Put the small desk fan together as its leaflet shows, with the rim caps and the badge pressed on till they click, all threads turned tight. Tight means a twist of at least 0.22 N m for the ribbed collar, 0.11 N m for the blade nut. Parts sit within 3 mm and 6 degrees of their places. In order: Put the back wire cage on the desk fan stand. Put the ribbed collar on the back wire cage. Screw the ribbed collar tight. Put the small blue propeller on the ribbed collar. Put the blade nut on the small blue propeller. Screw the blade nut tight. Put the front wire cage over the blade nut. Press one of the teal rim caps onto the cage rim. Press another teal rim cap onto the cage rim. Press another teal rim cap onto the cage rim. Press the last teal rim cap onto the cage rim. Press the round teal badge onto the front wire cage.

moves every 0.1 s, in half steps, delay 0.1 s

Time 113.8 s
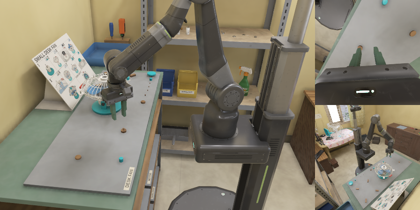C530 R465651481500600501420501440033e531527486

R516556390
R515554398
R513544423
R508534449
R503518477
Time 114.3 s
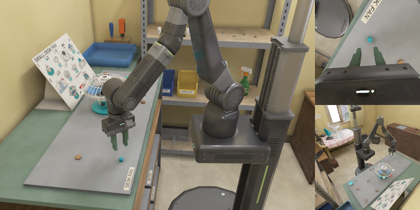C530 R468665453500600501420501440033e523534468

R502506494
hold
R502498501498500499500
hold
hold
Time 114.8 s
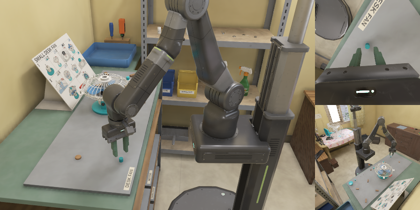C530 R469667451500600500420500440033e523535468

hold
hold
R503500503
R502500505
hold
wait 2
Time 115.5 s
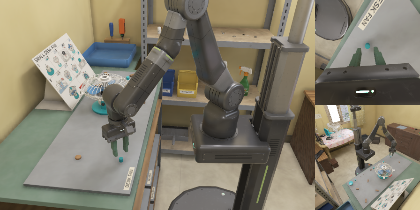C530 R469667451500600500420500440033e522535468

R502516501
R502532501
R502540501
R502534501
R501520503
hold
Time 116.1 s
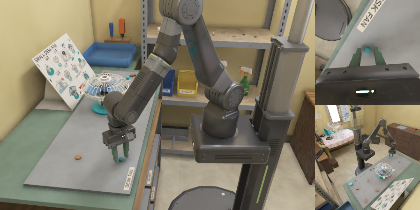C530 R469675451500600500420501440033e517539464

hold
R502498501499500502467
hold
hold
hold
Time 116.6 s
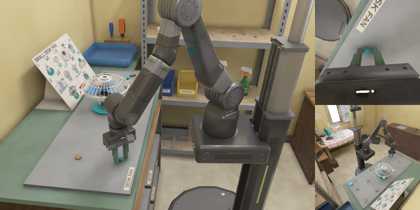C530 R469675451500600500420500440015e517539464

hold
hold
R500478504
R495456511
R485446524500502500500
R474450541500508500500
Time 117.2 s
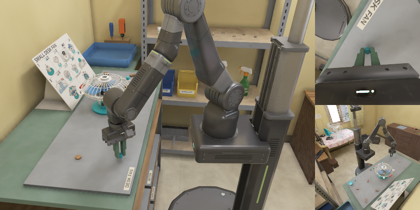C530 R467668453500600500419500441015e521536468

R460450564500524500500
R449450580500540500500
R442450591500554500500
R437452597500564500500
R434454600502572501500
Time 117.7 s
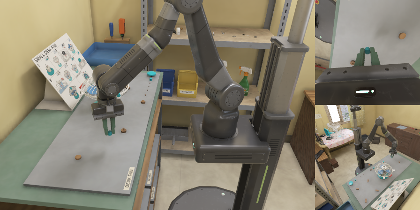C530 R455657472500600499405500470015e521533479

R433458602502576501500
R434460600502578501500
R435460603500578500500
R433462602500574500500
R433464602502572501500
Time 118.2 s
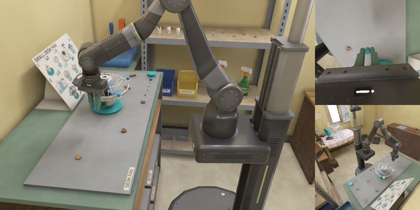C530 R435645502500600499411500545015e512536494

R434466600502566501500
R437468597502556501500
R447474584500538500500
R457482567500524500500
R465490553
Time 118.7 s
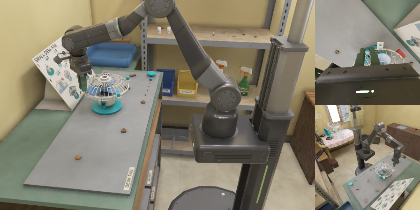C530 R420637525500600499439501579015e502543504

R474494541
R485498524
hold
R503498499502500501500
R503498497
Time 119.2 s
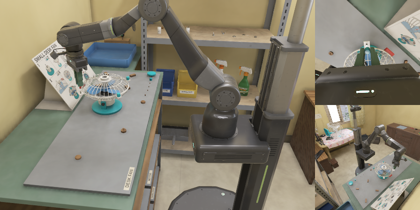C530 R416637531500600500440500580015e499546506

hold
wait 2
R501498498
R502498496
hold
hold
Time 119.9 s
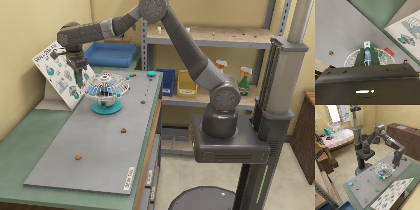C530 R416637531500600500440500580015e499546506

hold
R503514499
R503530499
R503532499
R502524501
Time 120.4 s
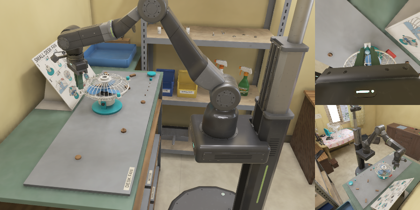C530 R416641530500600500440500580015e498546506

R502518501
R503518499
R503516499
R503514499
R502512501
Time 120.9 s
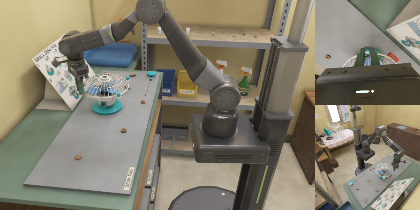C530 R416646531500600500440499580015e496548506

R503510499
R503502499
R503496499
R503494499
hold
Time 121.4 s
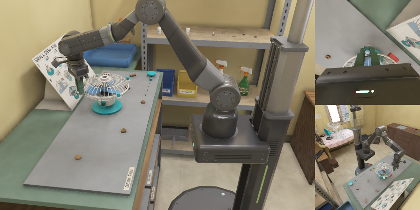C530 R416646531500600500440500580015e496548506

hold
R503494499500500500513
hold
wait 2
R502488501
R503466503
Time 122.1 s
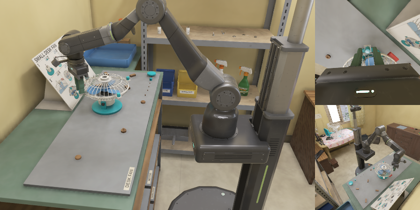C530 R416645530500600500440500580028e497548506

R512446514
R524442532
R541450556
R556464580
R565478592
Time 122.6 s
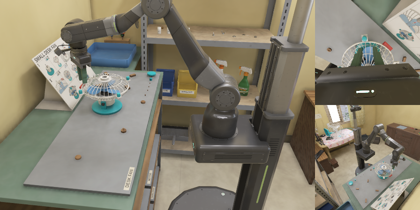C530 R422633539500600500440500580028e505541511

R570490597
R570498597
R571504595500500500500
R571508595500500500505
R573512594
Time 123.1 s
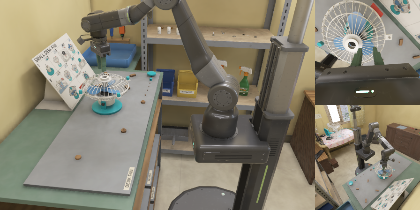C530 R438631563500600500440500580028e512538519

R574516592
R573518589
R573520589
R573524589
R574526587
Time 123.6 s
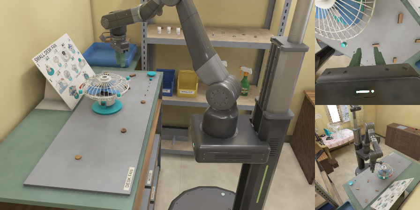C530 R459637590500600500440500580033e519538533

R575530586
R575534586
R575538584
R573544580
R572552576
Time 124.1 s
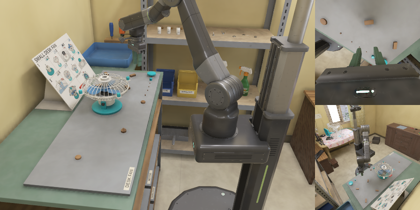C530 R479646613500600500440500580033e523542548

R567562567
R558572557
R540570539
R522556520
R508534506
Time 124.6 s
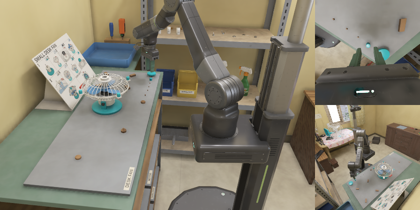C530 R492663628500600499440500580033e524550559

R504514500
R503502499
hold
hold
R501516498
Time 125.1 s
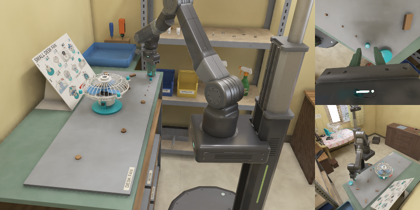C530 R494667629500600500440500580033e523552562

R499532497
R499540497
R499534497
R501520498
hold
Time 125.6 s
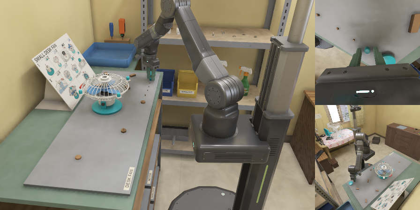C530 R493676629500600500440500580033e521556564

hold
R503496497500500500467
hold
R501498498
hold
hold
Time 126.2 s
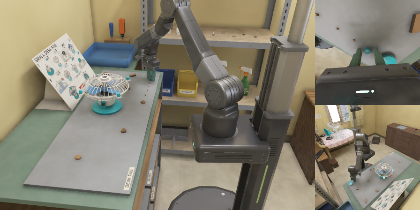C530 R493676629500600500440500580015e521556565

hold
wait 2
R500476496
R493454491
R473442476
R453442463
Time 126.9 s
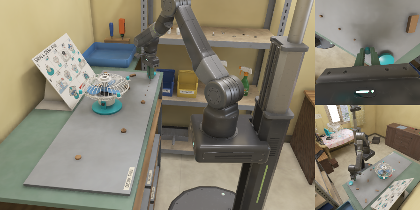C530 R492670628500600500440500580015e522552561

R445450455500492500500
R445458455500482500500
R437460448500462500500
R422454439499444502500
R413454429500428500500
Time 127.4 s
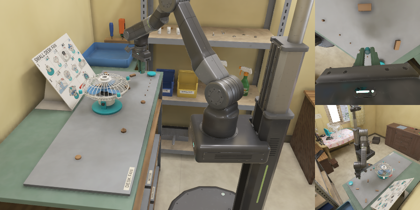C530 R478659617500600500429500571015e518548552

R409456427500420500500
R409458427500414500500
R409458427498412499500
R407460426498414499500
R408462425499418502500
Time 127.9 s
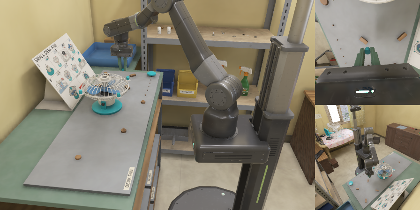C530 R451646597501600500400501496015e509546537

R412466426499424502500
R415466429500434500500
R427474441500454500500
R441482454499474502500
R455488464499490502500
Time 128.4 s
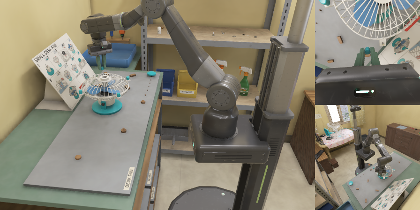C530 R430639580501600501417501444015e501549530

R466494468
R480498481
hold
hold
hold
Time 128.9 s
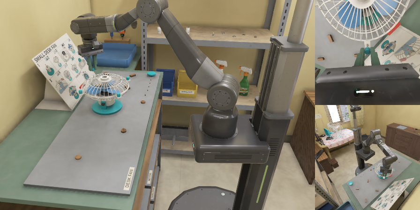C530 R422638574500600500420500440015e497552527

R503514499
R501530498
R501532498
R501524498
R503518499
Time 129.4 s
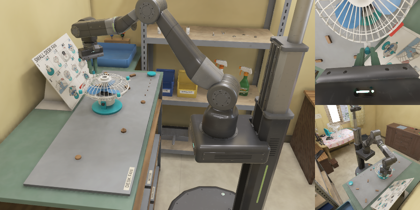C530 R422643574500600500420500440015e496554528

R503516499
R503514499
R503514499
R503512499
R503510499
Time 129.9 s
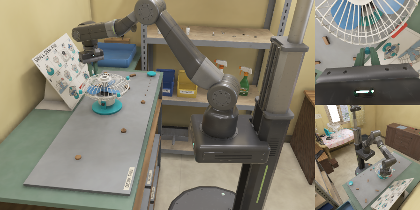C530 R422646574500600500420500440015e495554528

R503502499
R503496499
R503494499
hold
hold
R503494499500500500513
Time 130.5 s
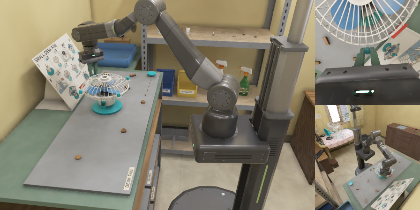C530 R422646574500600500420500440015e495554528

hold
hold
hold
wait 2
R503488499
R504468500
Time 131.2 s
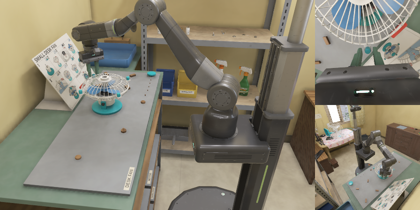C530 R422646575500600500420500440028e495554528

R515460511
R533468529
R556484554
R576500573
R587514582
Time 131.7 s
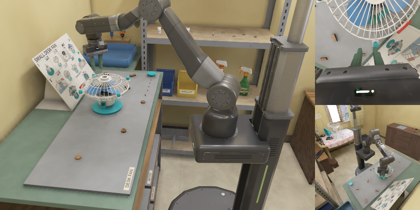C530 R430639583500600500420500440028e502549533

R590522585
R588526585500500500540
R587530582500500500540
R587532582502500501540
R587532582502500501540
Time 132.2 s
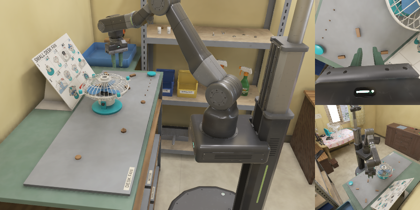C530 R451645604500600499420499440028e509548542

R586534584500500500540
R587536582501500498522
R587536582
R585536581
R583538581
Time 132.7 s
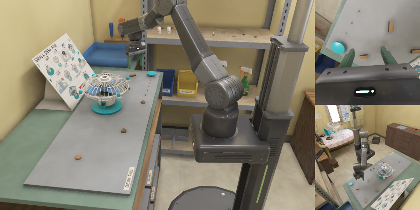C530 R476656628500600500420500440071e518554560

R580542577
R571536564
R551530545
R529518525
R511508509
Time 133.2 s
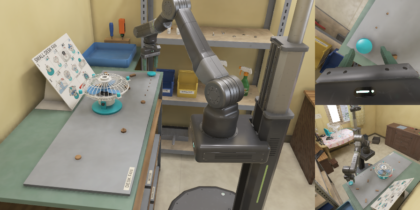C530 R493666645500600499420500440071e523561571

hold
hold
hold
hold
R501516498
R501534498
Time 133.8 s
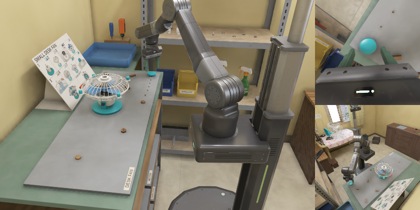C530 R494668646500600500420500440071e523562571

R501542498
R501536498
R502522496
hold
R501498498
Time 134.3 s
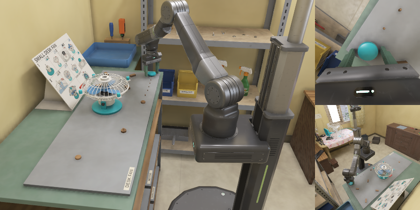C530 R494675646500600500420500440071e521565574

R501498498500500500460
R501498498500500500460
R501498498500500500460
hold
R503498499500500500460
R503498499500500500490
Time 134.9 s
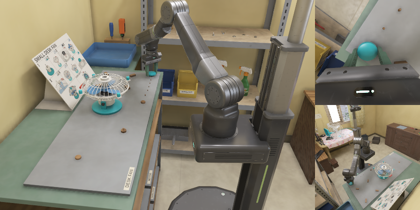C530 R494675646500600500420500440052e521565574

R501498498500500500490
R501498498502500501490
hold
hold
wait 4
R500478496
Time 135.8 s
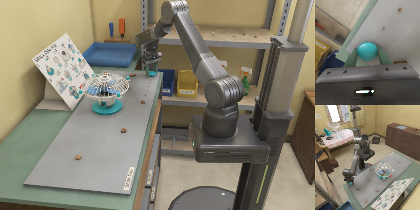C530 R494675646500600500420500440052e521565574

R498456490
R486440470
R473436445
R461434423
R453436411
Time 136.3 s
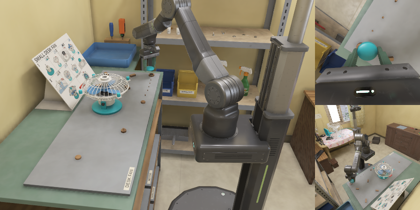C530 R488661636500600501420501440052e522554563

R449440405
R449444400497500501500
R449448400
R449450400
R447454398
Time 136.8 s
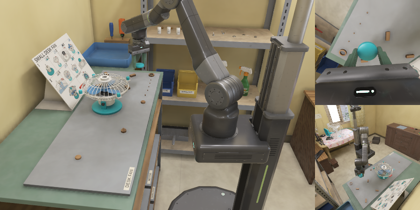C530 R474647610500600500420500440052e521542544

R447456398
R447458398
R446460397
R445462394500500500500
R445464394
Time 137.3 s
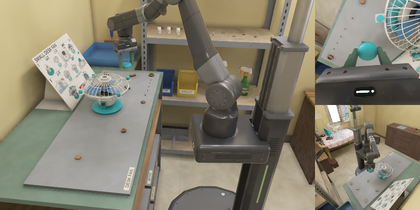C530 R461637586500600500420500441052e521536531

R446468395
R446470395
R446474397
R450478403
R463488424
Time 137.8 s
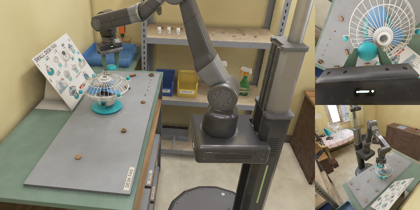C530 R445630558500600501420500441052e519533517

R476496449
R489500476
R497500492
hold
hold
R503512499
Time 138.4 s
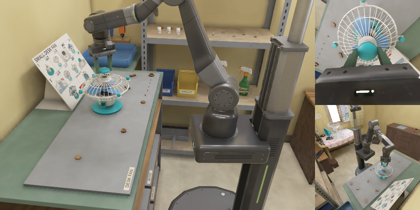C530 R440629549500600500420500440052e517533513

R502526501497500501500
R502528501
R502522501
R503516499
R503514499
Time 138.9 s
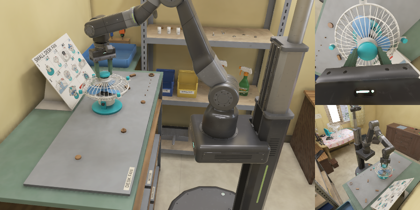C530 R440634549500600499420499441052e515535513

R503512499
R503512499
R503514499
R503512499
R503502499
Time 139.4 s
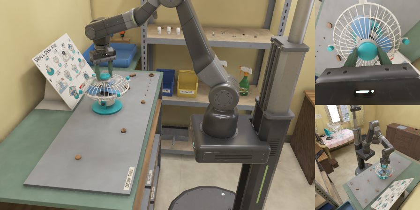C530 R440636549499600499420499440052e515535514

R503492499
R503490499
hold
hold
R503492499500500500514
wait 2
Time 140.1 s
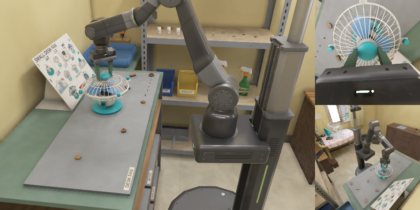C530 R440636549499600499420499441052e515535514

hold
hold
R501500498
R501488498
R503468499
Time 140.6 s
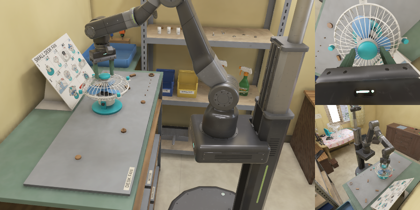C530 R440634549499600499420499441066e516535513

R516448498
R535436495
R557432494503500499540
R577434491503500499540
R587442489501500498540
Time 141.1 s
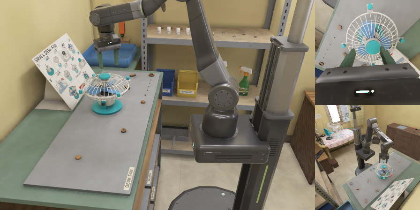C530 R451619548500600500420500440066e530527510

R587450489500500500540
R573466492500500500539
R554484495
R530498495
R512500496
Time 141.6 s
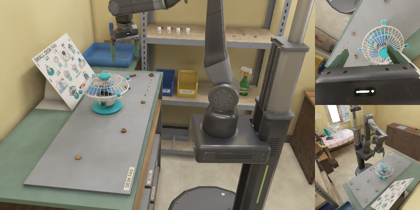C530 R467611546499600500420499440106e545522507

hold
hold
hold
hold
hold
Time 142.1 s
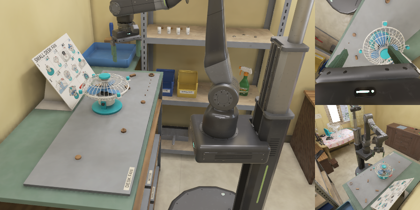C530 R468611546500600500420500440110e546522506

hold
hold
hold
hold
hold
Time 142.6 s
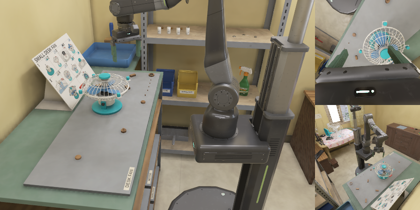C530 R468611546500600500420500440110e546522506

done
